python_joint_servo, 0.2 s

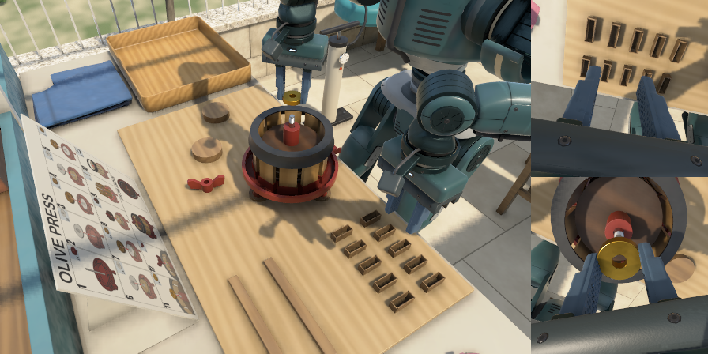R joints 110 18 -99 102 -72 84 40, 395 -11 264, 1 0 -100, 67 -75 0, 36. L joints 115 68 -113 116 -82 87 46, 398 309 224, 0 1 -100, -1 -100 -1, 36. Torso joints 423. Base. Camera 768 524 694, -35 -61 -71, -86 51 -1
right.servo_j([1.921, 0.309, -1.723, 1.784, -1.258, 1.461, 0.704])
right.gripper.move(0.036)
left.servo_j([2.009, 1.179, -1.973, 2.018, -1.423, 1.514, 0.795])
left.gripper.move(0.036)
torso.move(0.423)
base.move(0.000, 0.000, 0.000)

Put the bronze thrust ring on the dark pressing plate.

right.servo_j([1.909, 0.309, -1.732, 1.789, -1.271, 1.450, 0.708])
right.gripper.move(0.000)
